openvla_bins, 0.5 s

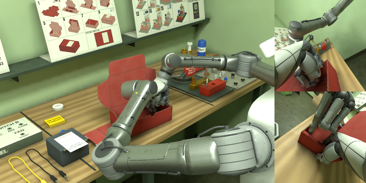R 93 84 1575, 5 89 45, -75 33 -57, 3, tips 17 42 133, 25 61 134, 6 62 133, -11 61 130. L 129 51 1492, 35 64 69, -59 72 -37, 0, tips 22 -47 87, 19 -49 133, 6 -47 81, -11 -43 72. Base. Camera 1573, -2 -90 -43

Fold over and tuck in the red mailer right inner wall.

128 128 128 128 128 128 0 128 128 128 128 128 128 128 128 128 128 128 128 102 113 94 132 132 128 0 128 128 128 128 128 128 128 128 128 128 128 128 128 128 128
